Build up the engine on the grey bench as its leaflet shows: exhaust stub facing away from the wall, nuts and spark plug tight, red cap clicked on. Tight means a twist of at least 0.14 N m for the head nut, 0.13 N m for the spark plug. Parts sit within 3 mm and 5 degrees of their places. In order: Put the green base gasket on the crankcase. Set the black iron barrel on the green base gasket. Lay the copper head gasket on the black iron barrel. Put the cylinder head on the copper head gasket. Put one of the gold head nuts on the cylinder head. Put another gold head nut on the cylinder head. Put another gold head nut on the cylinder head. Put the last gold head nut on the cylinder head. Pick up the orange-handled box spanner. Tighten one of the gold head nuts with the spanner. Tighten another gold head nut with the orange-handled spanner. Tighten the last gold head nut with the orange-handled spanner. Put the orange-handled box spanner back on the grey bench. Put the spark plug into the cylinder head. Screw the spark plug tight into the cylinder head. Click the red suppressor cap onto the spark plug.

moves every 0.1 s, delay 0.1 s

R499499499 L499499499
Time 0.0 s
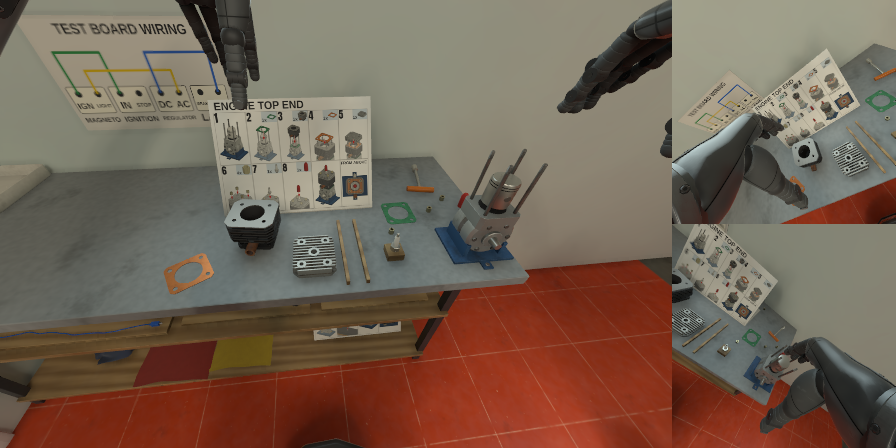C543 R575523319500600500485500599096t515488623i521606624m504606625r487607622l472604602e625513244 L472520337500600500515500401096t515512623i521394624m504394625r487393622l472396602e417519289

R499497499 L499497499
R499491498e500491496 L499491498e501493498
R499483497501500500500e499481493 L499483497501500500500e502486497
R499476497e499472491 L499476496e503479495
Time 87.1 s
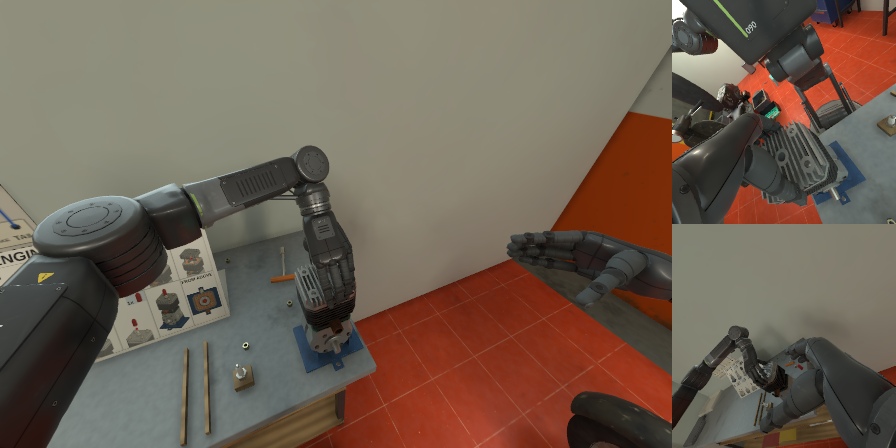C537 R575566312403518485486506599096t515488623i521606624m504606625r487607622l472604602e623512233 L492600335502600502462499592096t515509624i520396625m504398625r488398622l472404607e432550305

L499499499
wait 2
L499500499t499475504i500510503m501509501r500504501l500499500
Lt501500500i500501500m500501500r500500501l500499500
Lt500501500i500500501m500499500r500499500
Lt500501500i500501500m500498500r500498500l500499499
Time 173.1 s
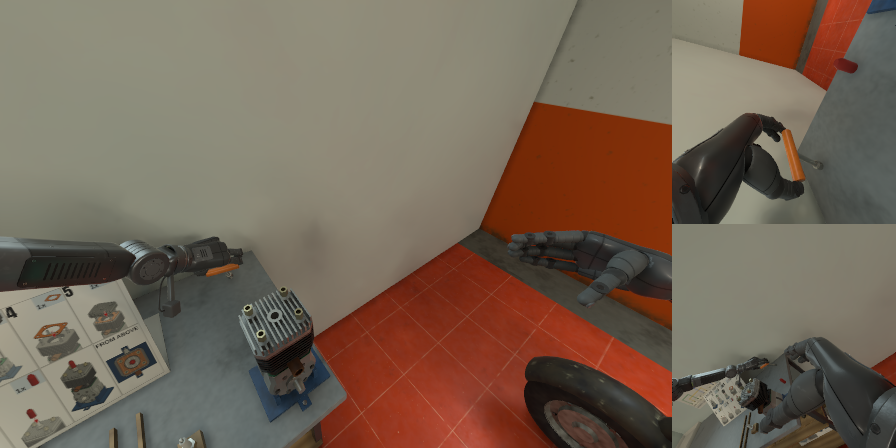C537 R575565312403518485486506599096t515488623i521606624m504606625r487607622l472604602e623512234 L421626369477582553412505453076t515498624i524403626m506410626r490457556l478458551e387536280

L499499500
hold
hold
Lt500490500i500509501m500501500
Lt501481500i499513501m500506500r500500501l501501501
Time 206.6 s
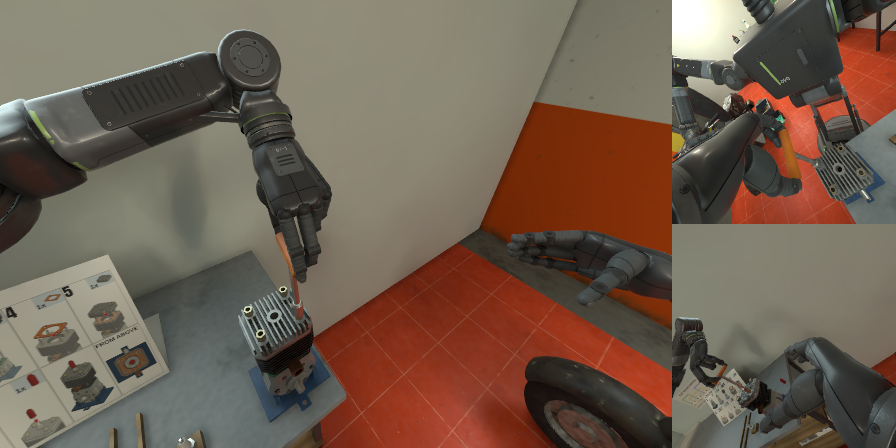C537 R575565312403518485486506599096t515488623i521606624m504606625r487607622l472604602e623512234 L483559315500600500448500585066t514493625i524400625m506423624r490457556l478458550e413527295

L498502500
L498506500
hold
hold
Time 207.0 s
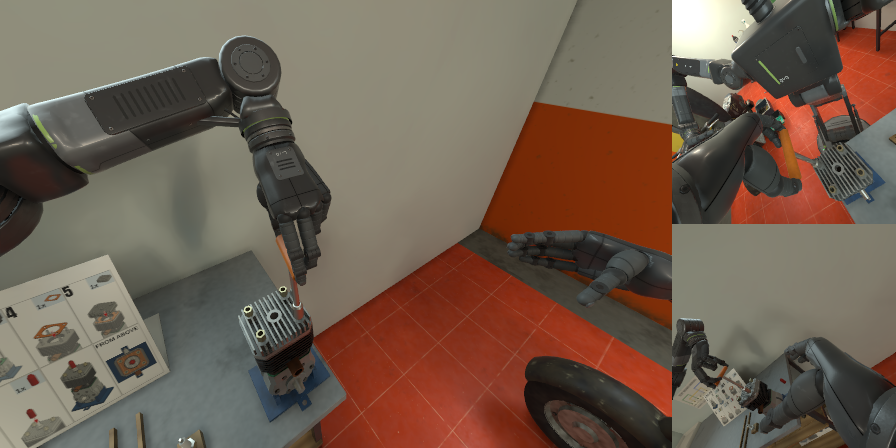C537 R575565312403518485486506599096t515488623i521606624m504606625r487607622l472604602e623512234 L483560315500600500448500585066t514493625i524400625m506423624r490457556l478458550e413527295

L499499499
hold
Lt504478498i498522502
Lt502489500i499511502
Lt499500500i500500501
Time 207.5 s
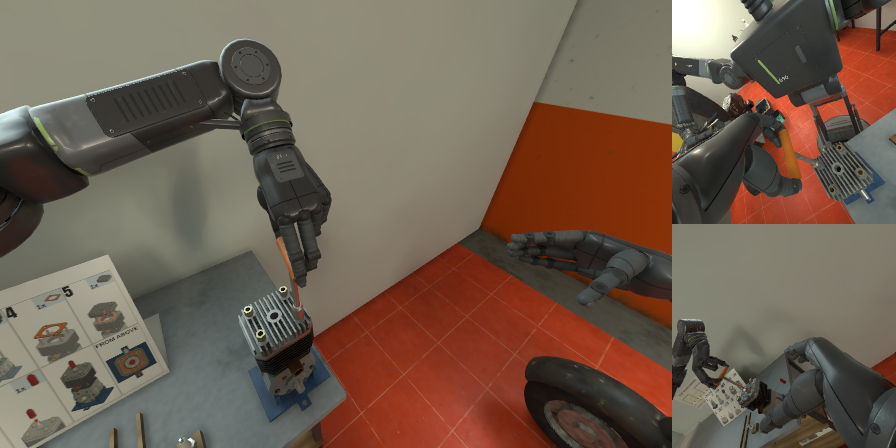C537 R575565312403518485486506599096t515488623i521606624m504606625r487607622l472604602e623512234 L483561315500600500448500585067t515493625i524400625m506423624r490457556l478458550e413528295

Lt499501500i500499500m500499500
Lt499501500i500499500m500498500
Lt500502500i500499500m500497500
Lt500502500i500498500m500496500
Lt501509500i500495499m500487501r500501502l500502503
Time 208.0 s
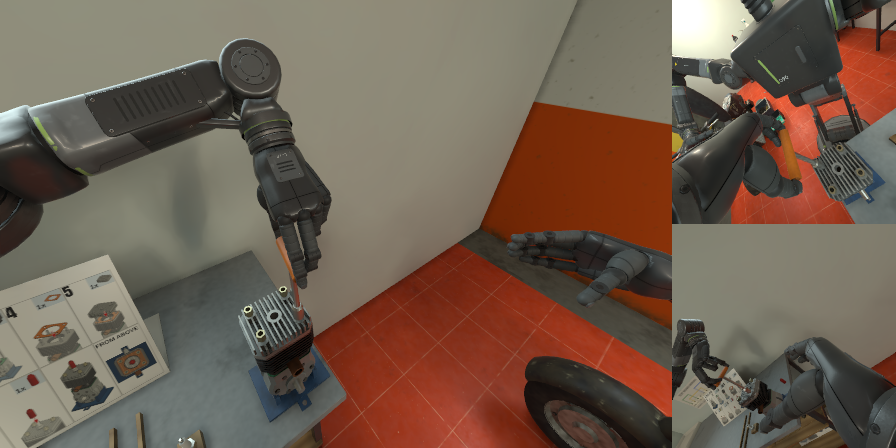C537 R575565312403518485486506599096t515488623i521606624m504606625r487607622l472604602e623512234 L483560315500600500448500585073t514496625i524397625m506420624r490457556l478458550e413528295

Lt501511499i500497499m500479500r500502506l500501503
Lm500482500r500501505l501502505
Li499501500l501501503
Lt500502500i499501501r500500502l501502503
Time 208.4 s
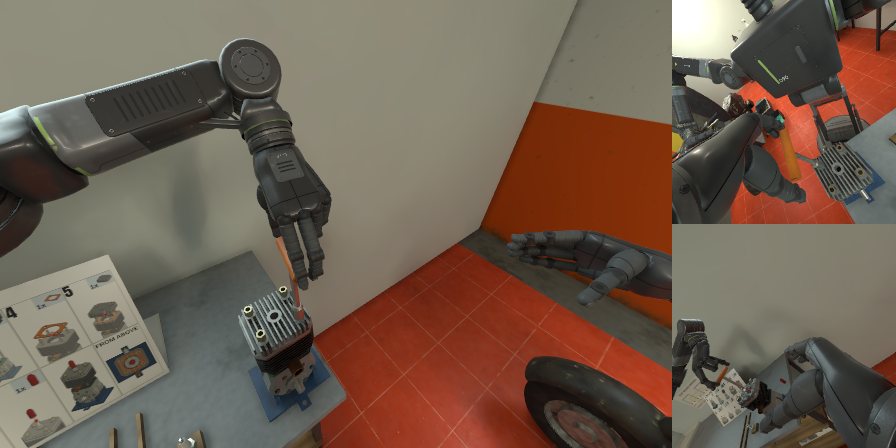C537 R575565312403518485486506599096t515488623i521606624m504606625r487607622l472604602e623512234 L483560315500600500448500585095t515506624i524394624m506400625r490459561l478460555e413528295

Li500502501r500500502l501501503
Li500503501r500500502
Li500504501r500500502
L497500496l500500501
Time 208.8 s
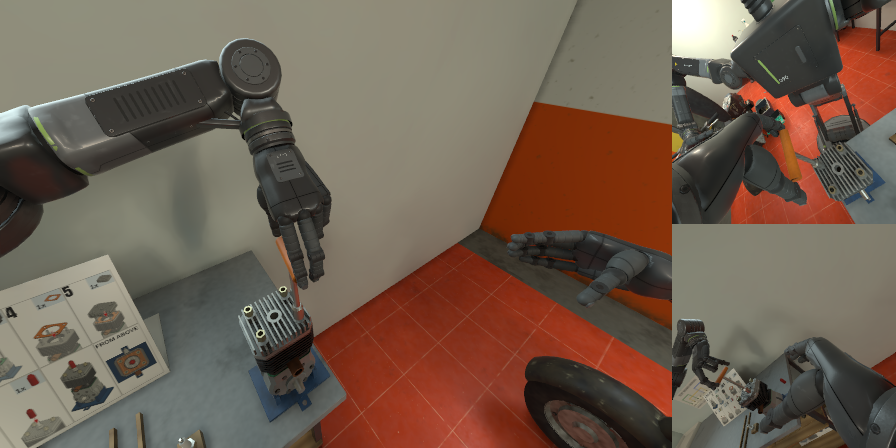C537 R575565312403518485486506599096t515488623i521606624m504606625r487607622l472604602e623512234 L483560315500600500448500585095t515508624i524397625m506399625r490459564l479461558e413528295

L494501489r500501501l500500501
L491501482r500501501e486498493
L491500478e484497491
L494499479r500500501e488497493
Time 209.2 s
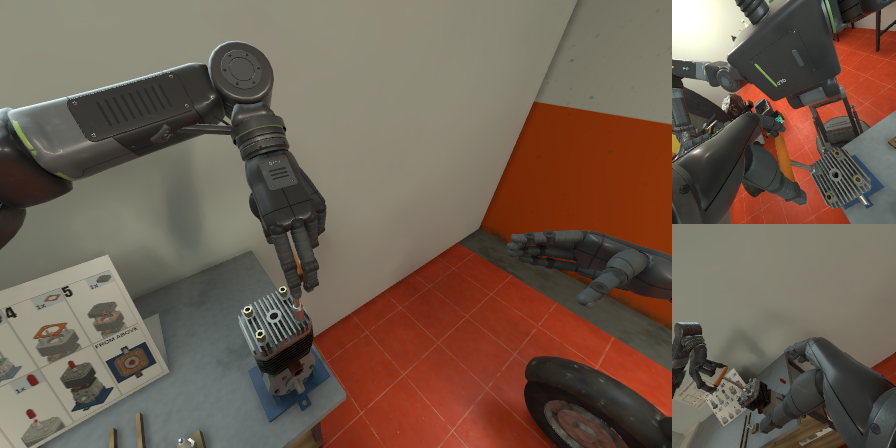C537 R575565312403518485486506599096t515488623i521606624m504606625r487607622l472604602e623512234 L481561311500600500448500585094t515508624i524398625m506399625r490460565l479461559e409528294

L500499484e495498497
L506499494e503498501
L510499505
L516500512
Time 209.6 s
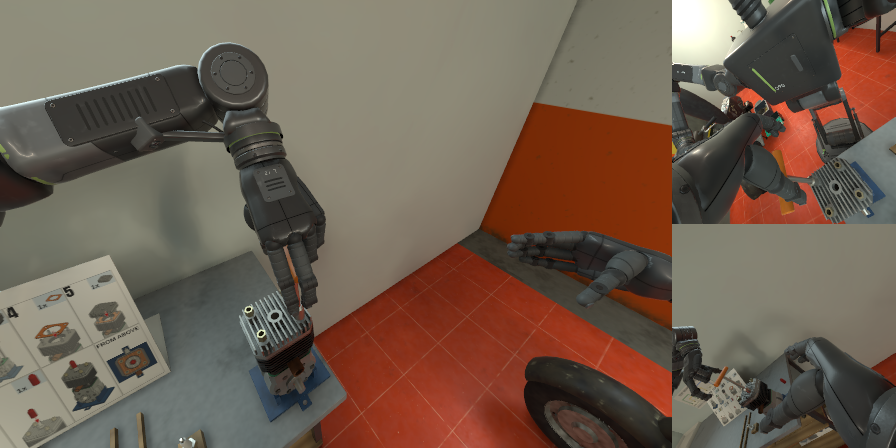C537 R575566312403518485486506599096t515488623i521606624m504606625r487607622l472604602e623512234 L482561306500600500448500585094t515508624i524398625m506399625r490460566l479461559e407527292

L525500514
L532500506e530497511
L534499494e527494508
L528499480e516493503
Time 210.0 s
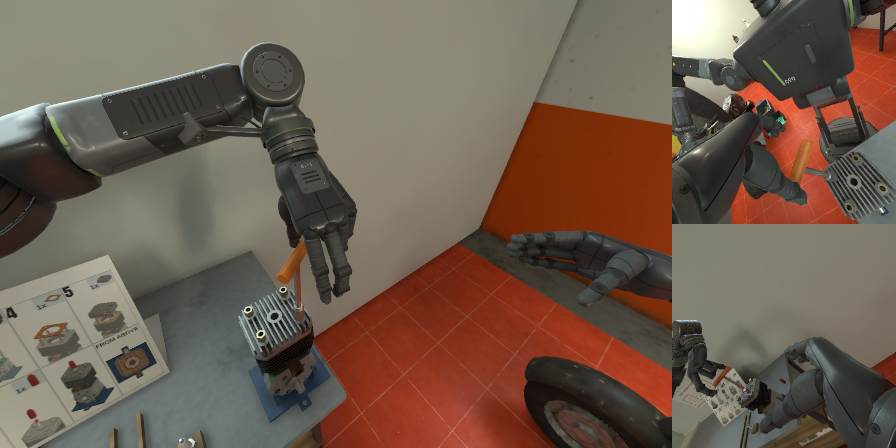C537 R575566312403518485486506599096t515488623i521606624m504606625r487607622l472604602e623512234 L494561309500600500448500585095t515508624i524398625m506399625r490460566l479461559e418526297

L518499469e504494499
L502500464e491500497
L487499465500500499500e480509496
L474499473
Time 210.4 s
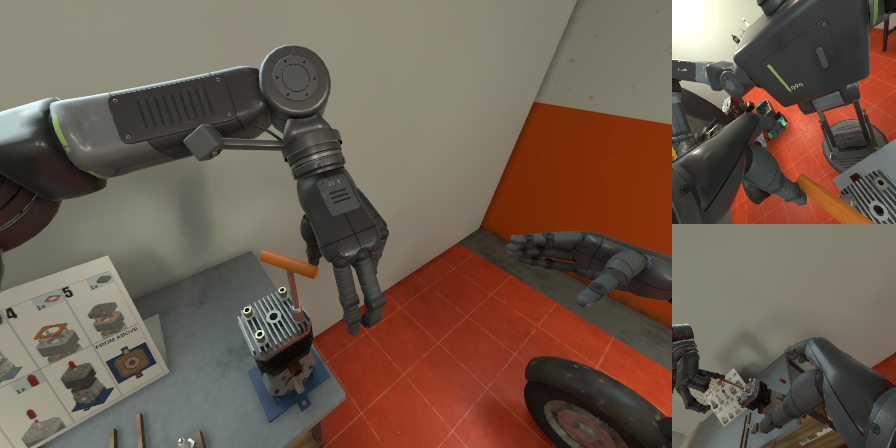C537 R575566312403518485486506599096t515488623i521606624m504606625r487607622l472604602e622512234 L498561298499600500448499585095t514508624i524398625m506399625r490460566l479461559e418525296

L466500485t501500500
L464500500
L467500515e480506492
L476500527e492504497
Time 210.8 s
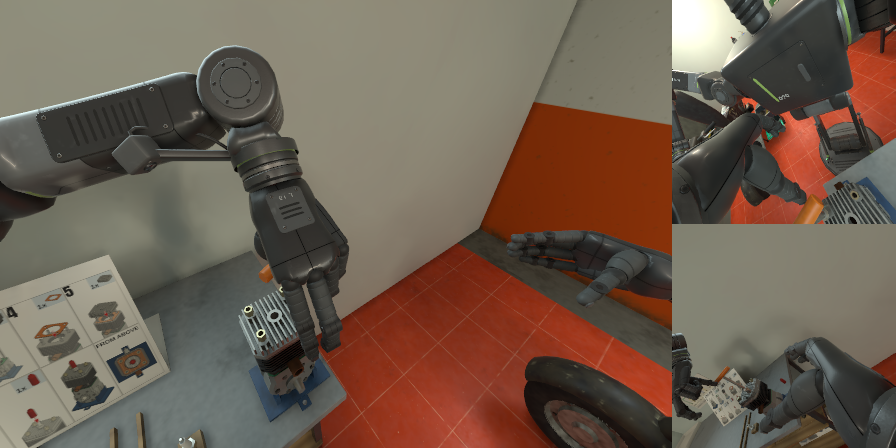C537 R575565312403518486486506599096t515488623i521606624m504606625r487607622l472604602e623512234 L486561294500600500448500585094t515507624i524398625m506399625r490460566l479461559e407529293

L489500535t501501500e506502504
L504500535
L518500531
L528500519
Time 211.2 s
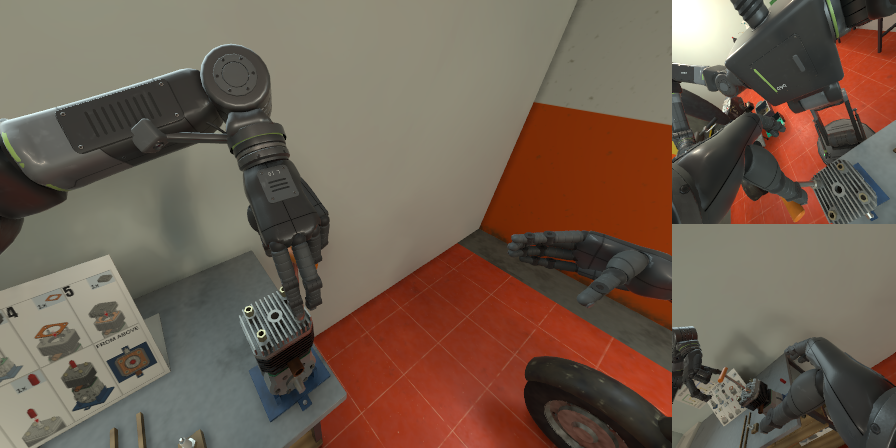C537 R575565312403518486486506599096t515488623i521606624m504606625r487607622l472604602e623512234 L484561307501600500448501585095t516508624i524398625m506399625r490460566l479461559e407530294

L534499505
L532499490t499501499e524492506
L526499476t498500500
L516499474
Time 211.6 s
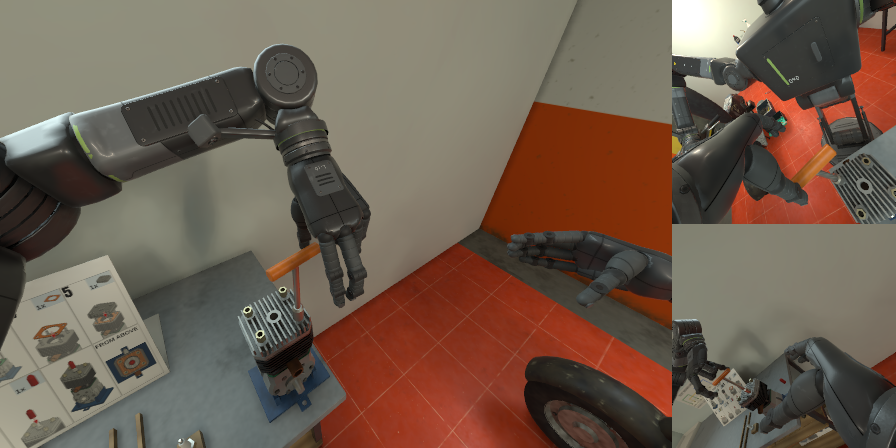C537 R575566312403518485486506599096t515488623i521606624m504606625r487607622l472604602e623512234 L496561308500600500448500585096t516509624i524398625m506399625r490460566l479461559e418530298

L506499484
hold
hold
L499500500t501499500
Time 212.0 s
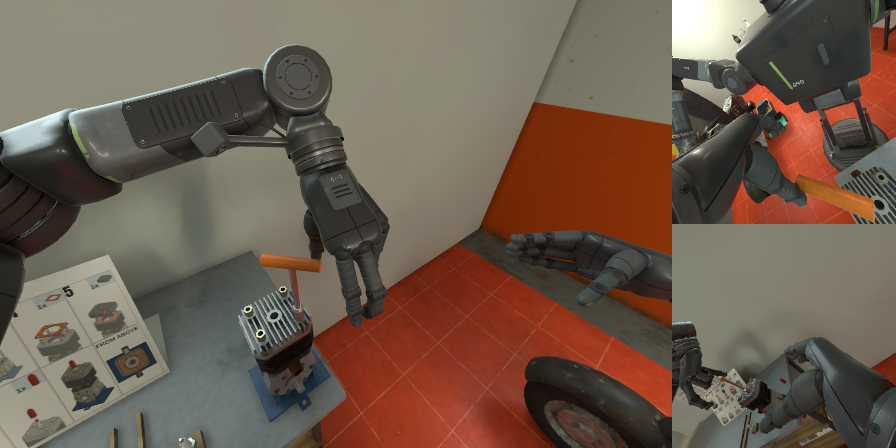C537 R575566312403518485486506599096t515488623i521606624m504606625r487607622l472604602e623512234 L499561302500600500448500585096t514509624i524398625m506399625r490460566l479461559e420528298

L499500497
L495500485
L488499474
L477499472e475498490
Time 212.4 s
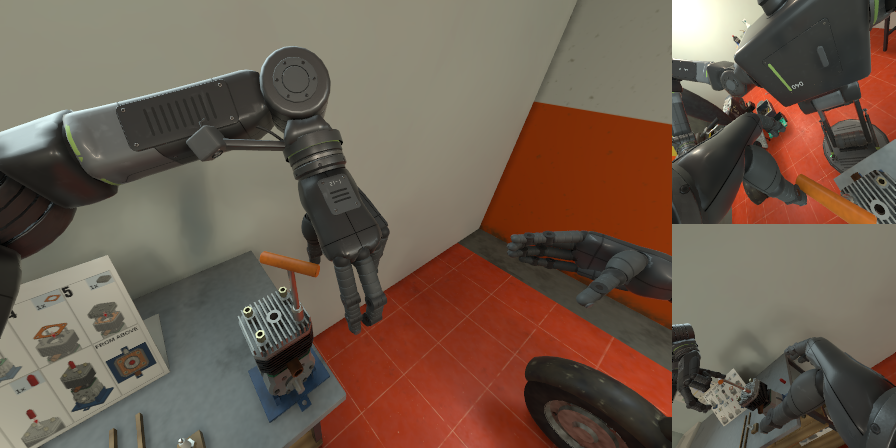C537 R575566312403518485486506599096t515488623i521606624m504606625r487607622l472604602e622512233 L498562299500600500448500585095t515509624i524398625m506399625r490460566l479461559e418528298

L468499480e469500487
L463499496e470503487
L464500510e478506491
L474500524e490506497
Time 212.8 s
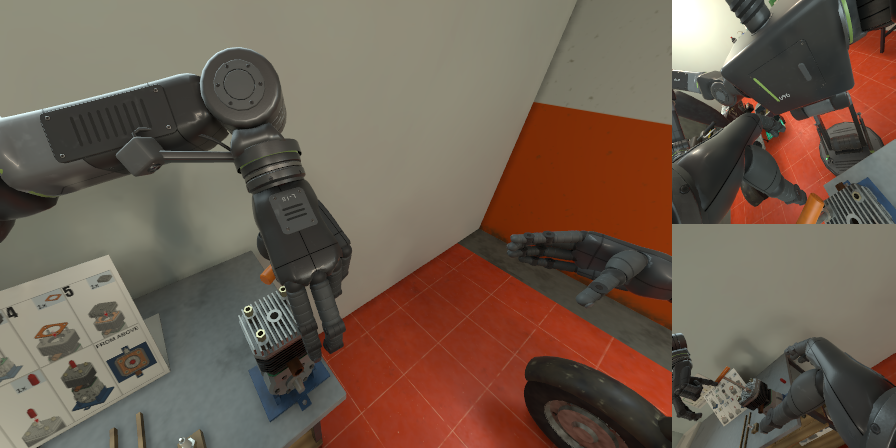C537 R575565312403518485486506599096t515488623i521606624m504606625r487607622l472604602e623512234 L487561294500600500448500585094t515508624i524398625m506399625r490460566l479461559e407529293

L485500533e502505503
L501500537e517503510
L514500533e526500513
L527500522e533497514
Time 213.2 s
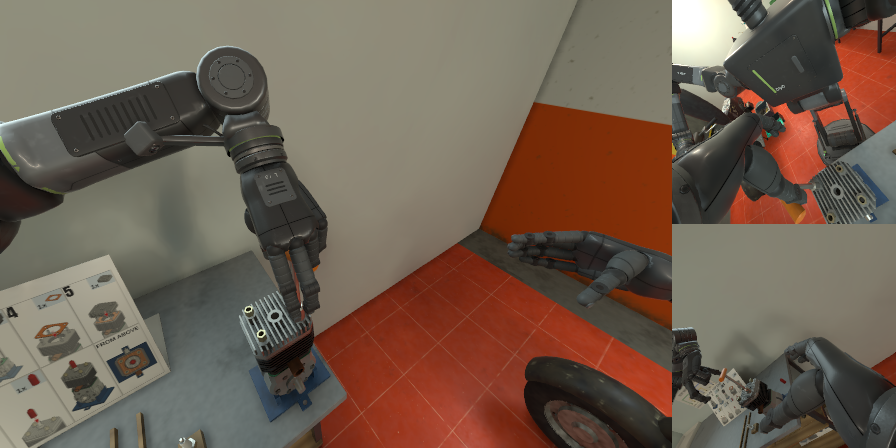C537 R575566312403518486486506599096t515488623i521606624m504606625r487607622l472604602e623512234 L484562307501600499448501585094t516508624i524398625m506399625r490460566l479461559e409531295

L533500510e533496512
L534499493e527497509
L529499480e518496505
L517499469e504493499
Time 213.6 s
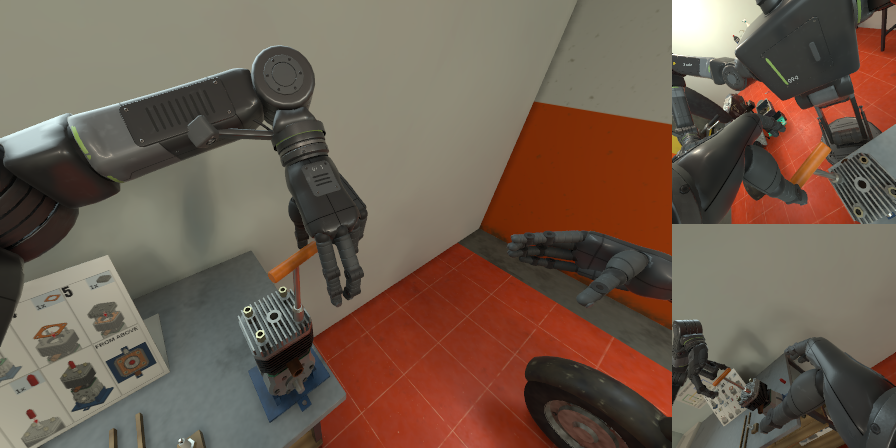C537 R575566312403518485486506599096t515488623i521606624m504606625r487607622l472604602e623512234 L496562308500600500448500585095t516508624i524398625m506399625r490460566l479461559e418530298

L503499464
L487499465
L476499472t499498500
L467500485t500497500
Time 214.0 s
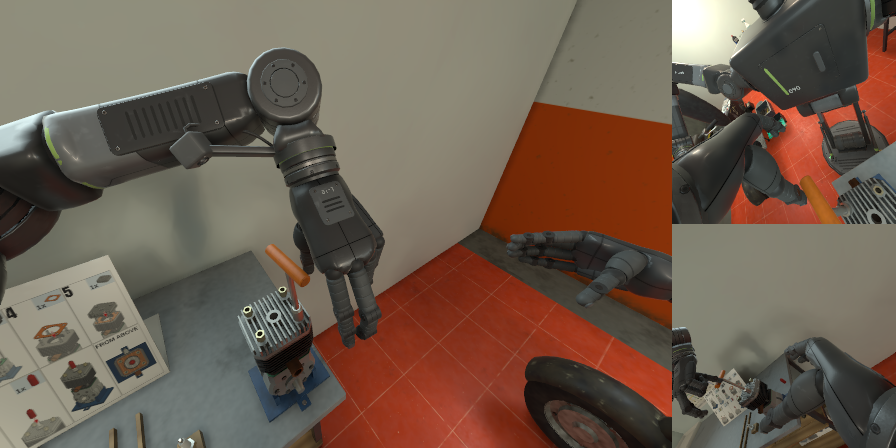C537 R575566312403518485486506599096t515488623i521606624m504606625r487607622l472604602e622512234 L496562296500600500448499585095t515508624i524398625m506399625r490460566l479461559e416528297

L463500499t500496500e471505488
L467500515e480504491
L475500526t501499500e491505497
L490500534e506504505
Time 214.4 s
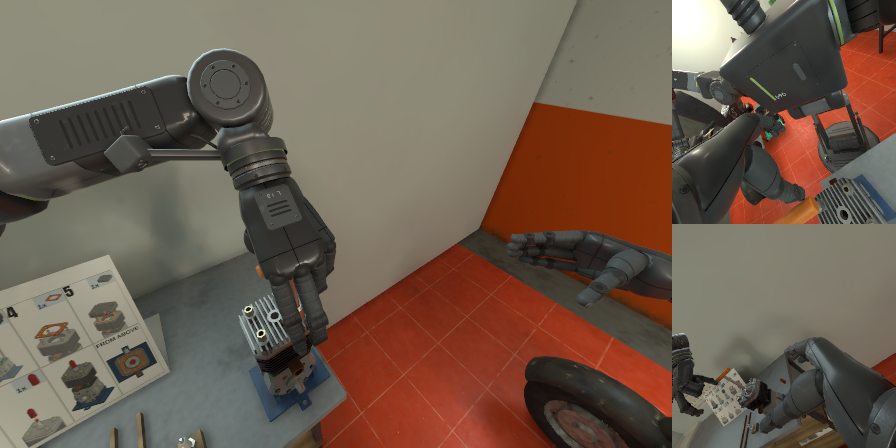C537 R575565312403518486486506599096t515488623i521606624m504606625r487607622l472604602e623512234 L484562297501600500448500585090t515503624i524398625m506399625r490460566l479461559e405530292

L503500536e518501510
L518500530t501501500
L528500520
L534499505
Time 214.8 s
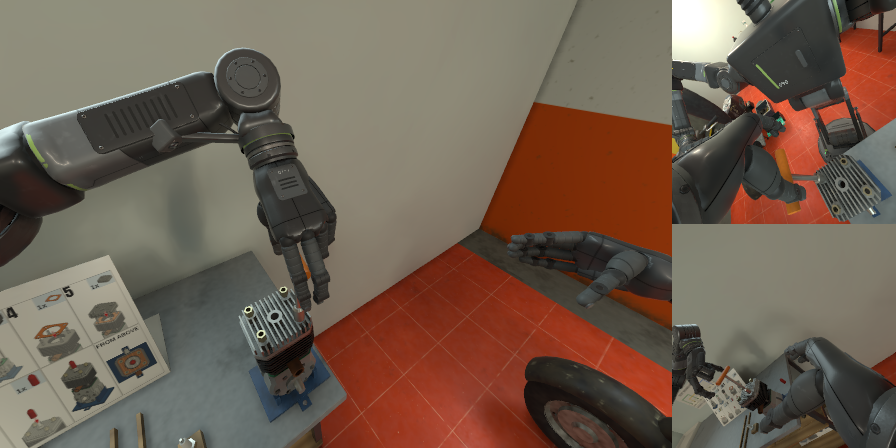C537 R575566312403518486486506599096t515488623i521606624m504606625r487607622l472604602e623512234 L486562309500600499448501585090t516504624i524398625m506399625r490460566l479461559e410531295

L533499492e526493507
L525499484
L514499483t499499500
L505499488
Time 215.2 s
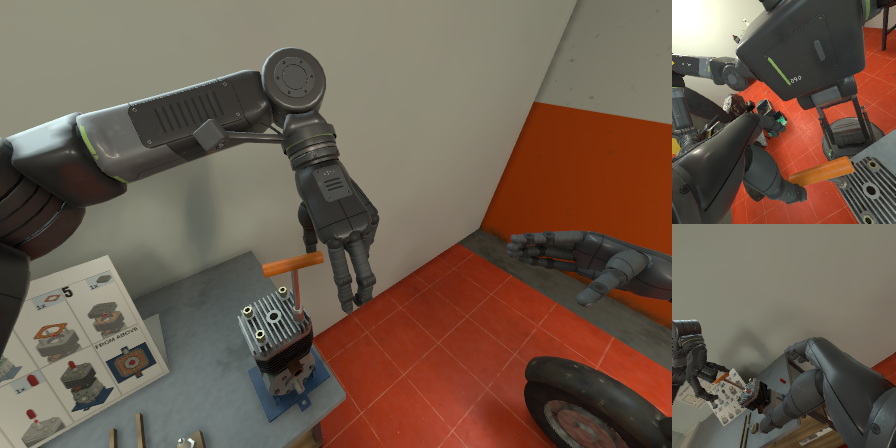C537 R575566312403518485486506599096t515488623i521606624m504606625r487607622l472604602e622512234 L498562306500600500448500585092t517505624i524398625m506399625r490460566l479461559e420529298

hold
Lt499498501
hold
hold
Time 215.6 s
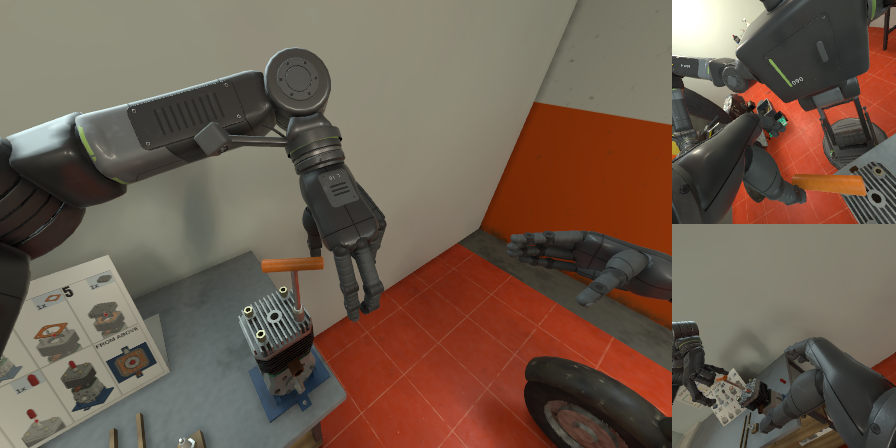C537 R575566312403518485486506599096t515488623i521606624m504606625r487607622l472604602e623512234 L499562304500600500448500585093t515506624i524398625m506399625r490460566l479461559e420529298

L500494499t500497501i500506500m500507500
L499488499t500498500i500512500m500512500
L499484499t500499500i500512500m500513500
L498485499500498500500i500511500m500512500
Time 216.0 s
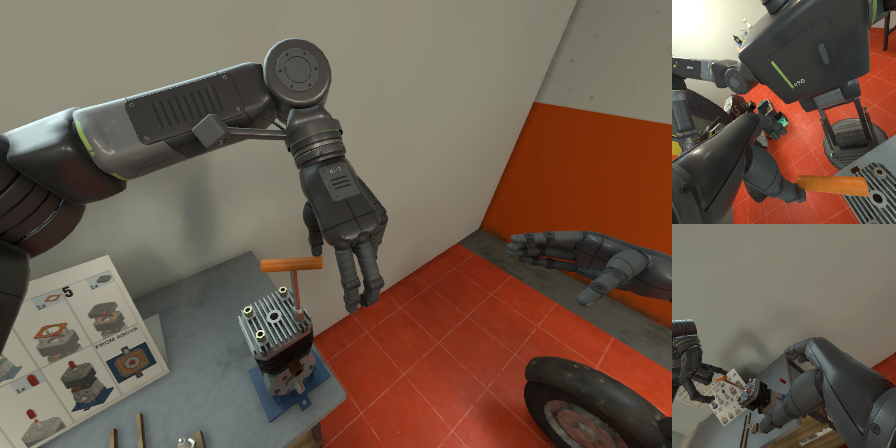C537 R575566312403518485486506599096t515488623i521606624m504606625r487607622l472604602e623512234 L499559304500600500448500585080t515505624i524409625m506410625r490460566l479461559e421528298

L496490501500490500500t500493501i500501500m500502500
L492495503500478500500t501477501i500507500m500507499r500500498l500499499e479492490
L487499505500463500500t500496500i500504500m500503500r500501500l500500501e462489481
L484499506500451500500t500497499l500500501e453485472
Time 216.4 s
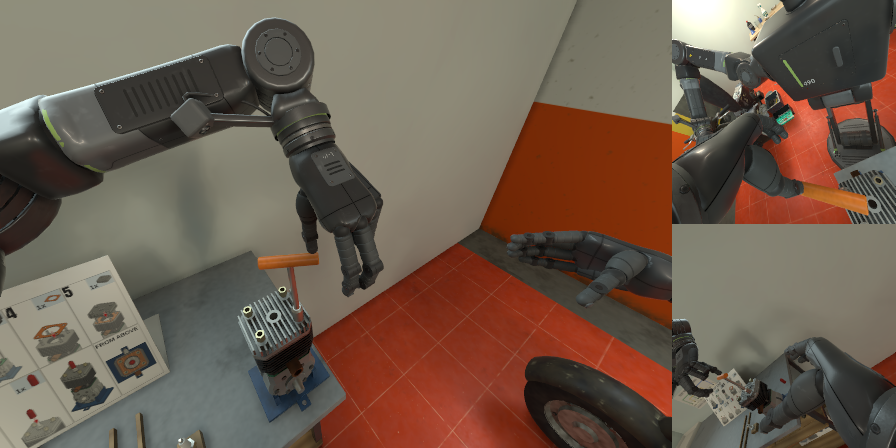C537 R575566312403518485486506599096t515488623i521606624m504606625r487607622l472604602e622512234 L497556305500600500432500574061t515492626i524416626m506416624r490459565l479461559e417526296

L482499507500445499500t500502499m500500501r500500501e452481465
L483499507500444499500e459476461
L484499507500443499500t500496500e467470457
L485499507500443500500t500492500i500504500m500504500e478464454
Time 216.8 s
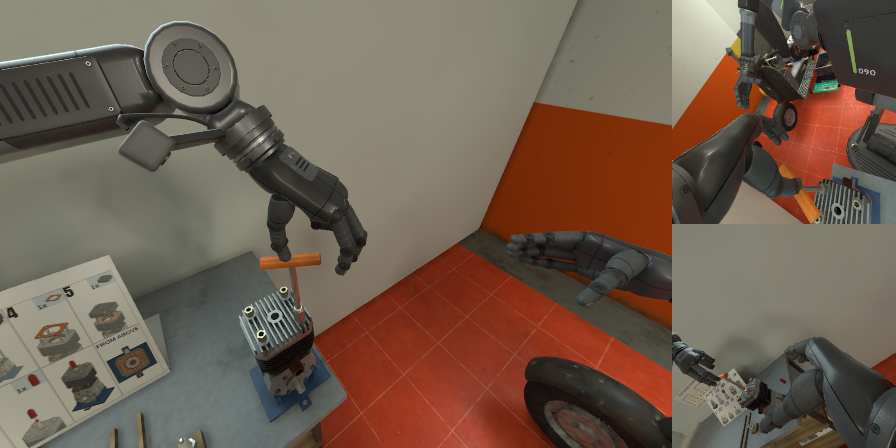C537 R575566312403518485486506599096t515488623i521606624m504606625r487607622l472604602e623512234 L492556308500600500400500510060t515493625i523418626m506418625r490460566l478461560e400519284

L484499507501443500500t501477498i499512499m500511498r500500497l501499498e490457452
L484499507501445500500t500498500i500501500m500501500r500499500l501500500e502453453
L486499505501455499500t500505500i500495500m500496500r500500501e510459461
L489499505500466500500m500493501l500500501e514468471
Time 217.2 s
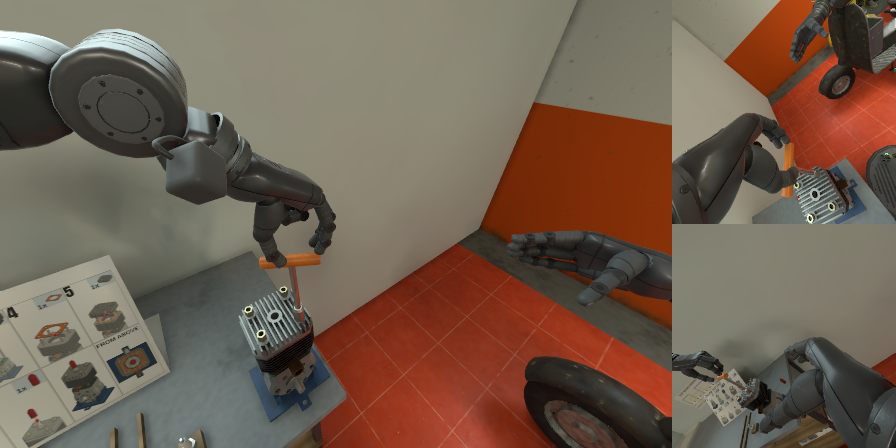C537 R575566312403518486486506599096t515488623i521606624m504606625r487607622l472604602e623512234 L486556311500600500421500439043t516481624i523423625m506423625r490459565l479461559e395504266

L493499504500481500500e511481484
L497499503500492500500
L498500501
hold
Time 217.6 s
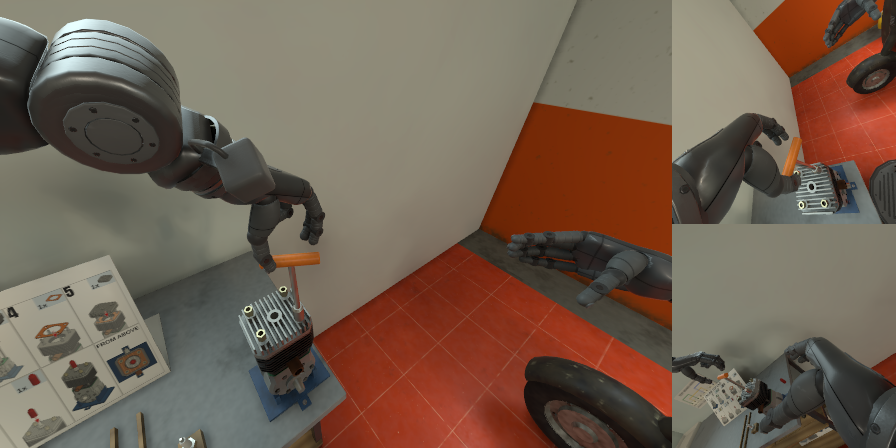C537 R575566312403518486486506599096t515488623i521606624m504606625r487607622l472604602e623512234 L484556312501600500437500422056t515488624i523418625m506418625r490460566l479461560e398495259

hold
hold
L497504504
L494509508500500501500
L494514508
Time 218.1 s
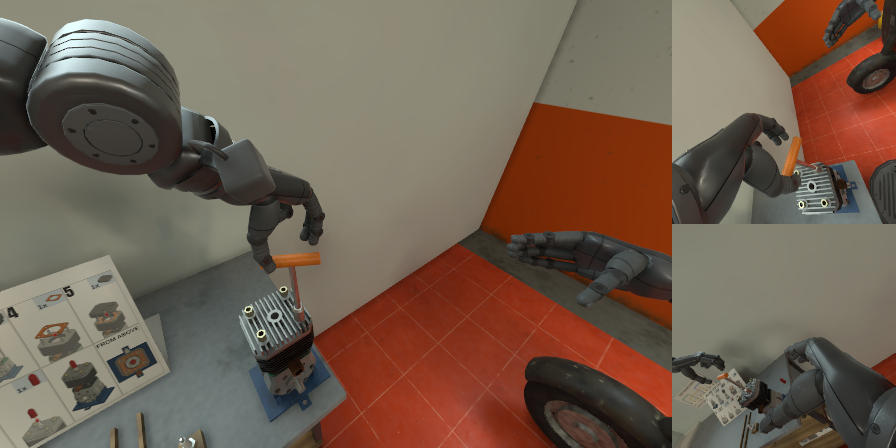C537 R575566312403518485486506599096t515488623i521606624m504606625r487607622l472604602e623512234 L484557312500600500437500422056t515488624i523418625m506418625r490460566l479461560e398495259

L496515505500503500500
L498511501500517500500
L499504501500532500500
L499501501500541500500e481544530
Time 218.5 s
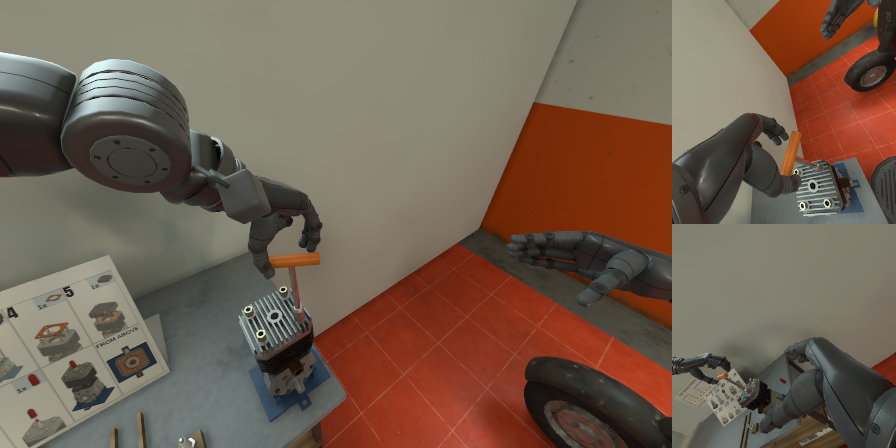C537 R575566312403518486486506599096t515488623i521606624m504606625r487607622l472604602e623512234 L483562314499600500427500432056t515488624i523418625m506418625r490460566l479461560e393503265

L499500502499543500500
L501500502499544500500t499500500
L501500501500542500500i501501500e506532530
L501500500500529499500
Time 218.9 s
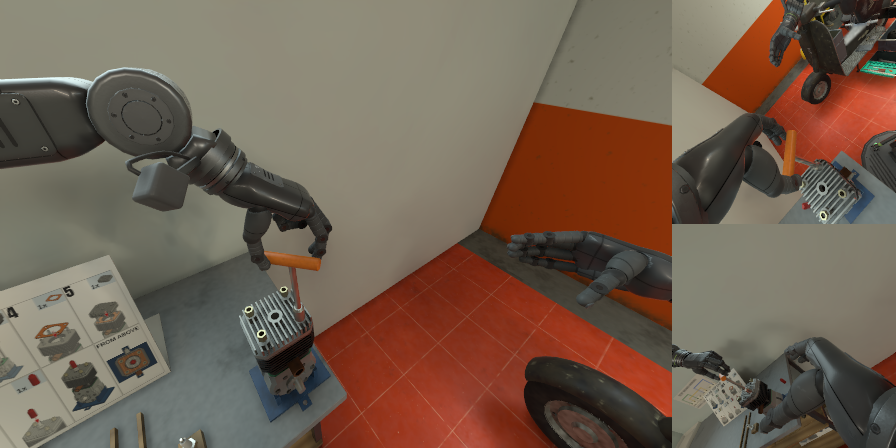C537 R575566312403518486486506599096t515488623i521606624m504606625r487607622l472604602e623512234 L483562314499600500403499475057t517489625i523417625m506418625r490460566l479461560e391516274

Lt497499500
Li501502500
Lt496498500
Lt495498499
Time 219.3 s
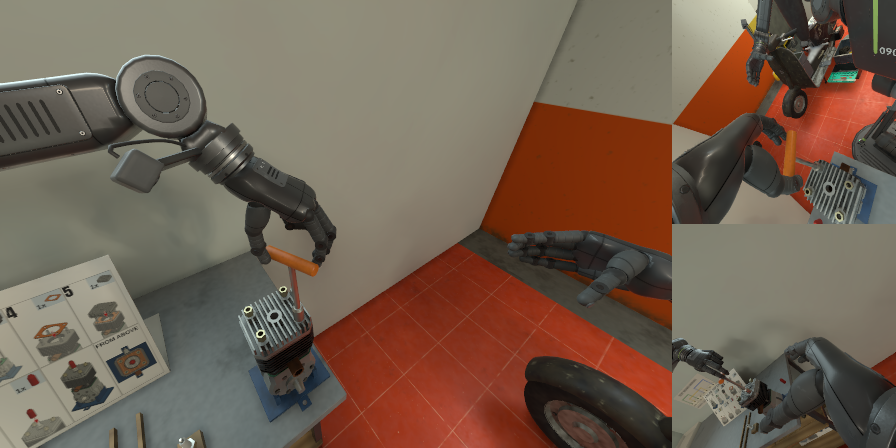C537 R575565312403518485486506599096t515488623i521606624m504606625r487607622l472604602e623512234 L483562314500600500400500500058t517490625i523417625m506418625r490460566l479461560e392520279

hold
L499500500500503500500i502502500
L499500500500515500500t495498500
L499500500500526500500
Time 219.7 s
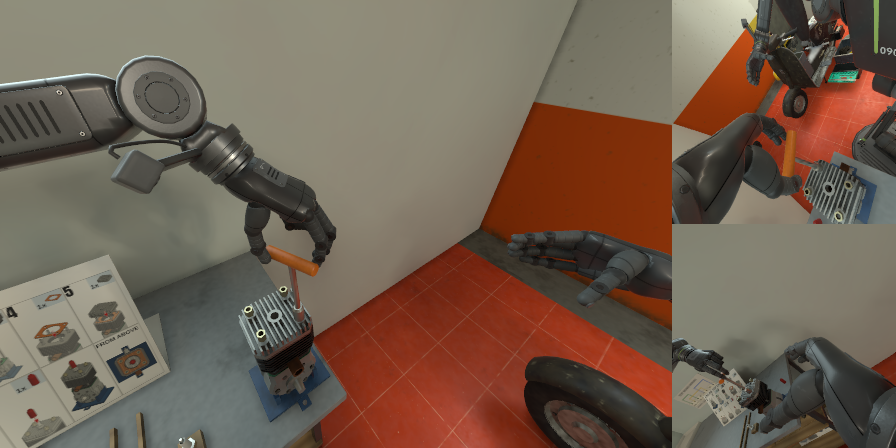C537 R575565312403518485486506599096t515488623i521606624m504606625r487607622l472604602e623512234 L483562314500600500400500501057t516490624i523417625m506418625r490460566l479461560e393520279

L500499500500522500500t495497500
L500499500500511500500
hold
hold
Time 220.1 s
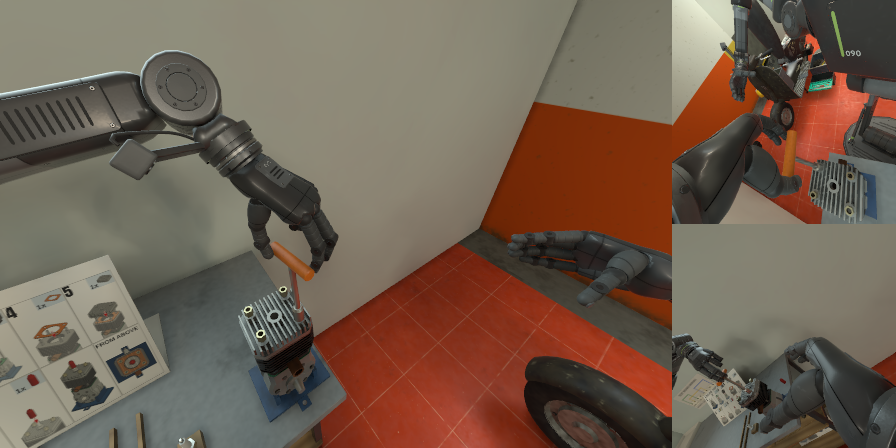C537 R575566312403518485486506599096t515488623i521606624m504606625r487607622l472604602e623512234 L484562314500600500403500525057t516489624i524418625m506418625r490460566l479461560e396525284

L499500500500516500500e511503510
L500500500500528500500i500502500
L500500500499525500500
Lt494497500
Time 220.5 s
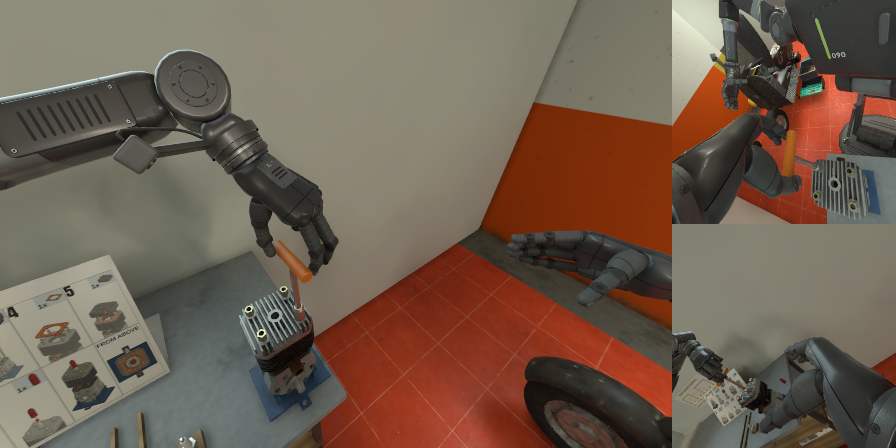C537 R575566312403518486486506599096t515488623i521606624m504606625r487607622l472604602e623512234 L484562314500600500409500541057t516489624i524417625m506418625r490460566l479461560e399526288

hold
Lt492496499
hold
L499500500500509500500t492496499i502503500
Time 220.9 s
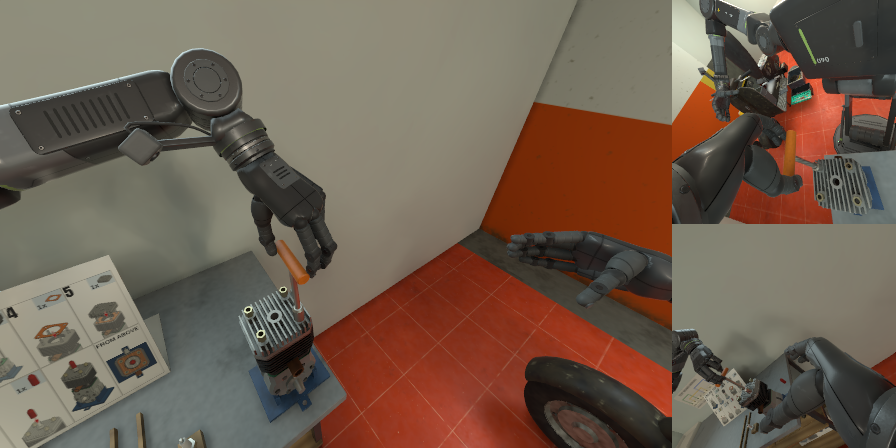C537 R575566312403518485486506599096t515488623i521606624m504606625r487607622l472604602e623512234 L484562314500600500413500549057t517489625i523417625m506418625r490460566l479461560e401527289

L500500500500522500500e518503512
L500500500500525500500
L500500500500516500500t492496499i502504500
hold
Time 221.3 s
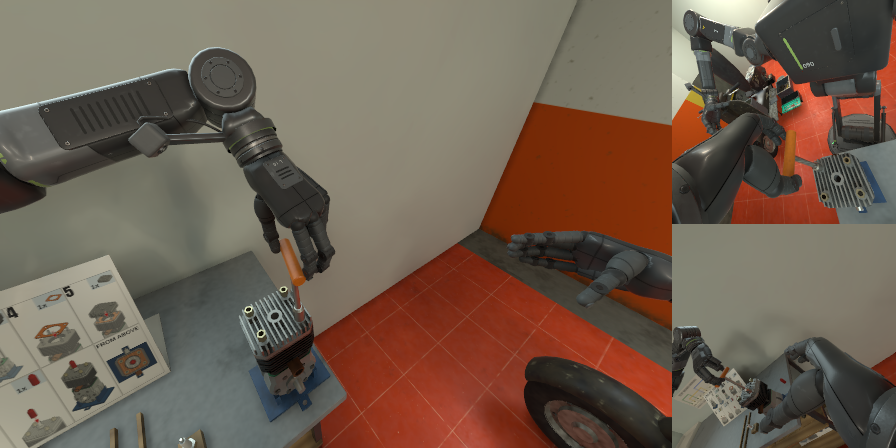C537 R575566312403518486486506599096t515488623i521606624m504606625r487607622l472604602e623512234 L484562314499600500424500566057t516489624i523417625m506418625r490460566l479461560e405528292

hold
L499500500500498500500t490499499i502501500m500497500
L499500500500494500500t490505499i503494500m500491500
L499499501500491500500t489513499i503487500m500486500
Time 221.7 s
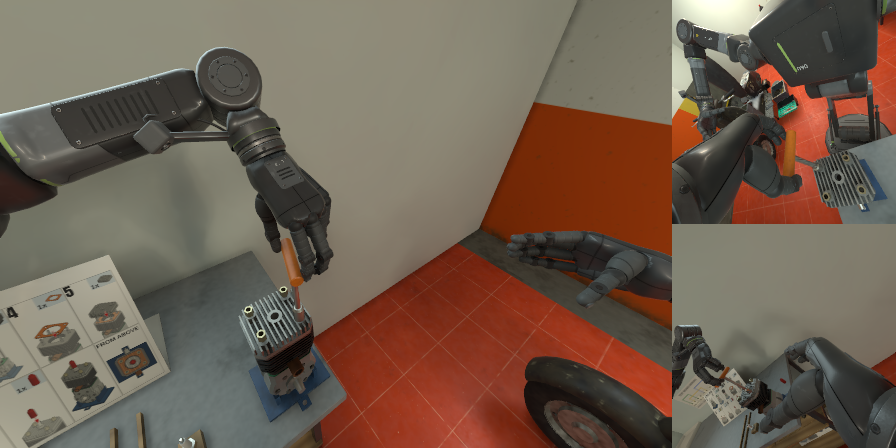C537 R575566312403518485486506599096t515488623i521606624m504606625r487607622l472604602e623512234 L484562314500600500426500568057t516489624i523417625m506417625r490460566l479461560e406528293

L499499501500491500500t490521498i503479499m500483500
L499499500500494499500t494520496i501481498m500487500
Lt503512498i498492499
Lt508502501i497501501
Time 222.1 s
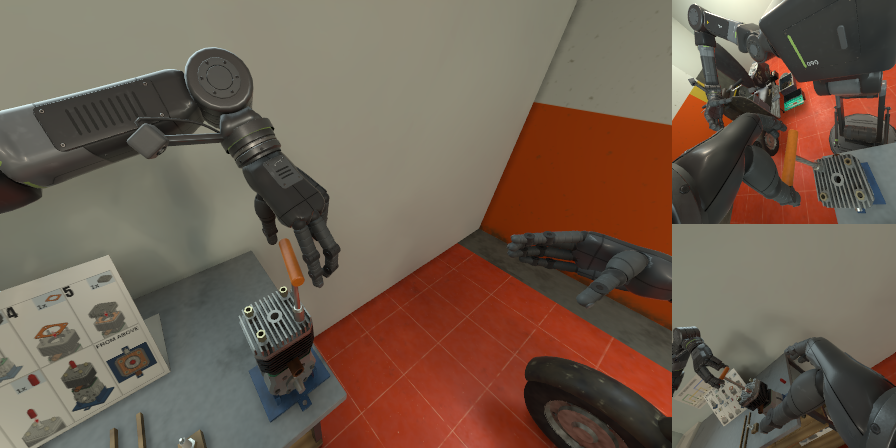C537 R575566312403518485486506599096t515488623i521606624m504606625r487607622l472604602e623512234 L484562314499600500419500559096t506510622i527395625m506399626r490460566l479461560e404528291

Lt508497502
Lt505496502
hold
hold
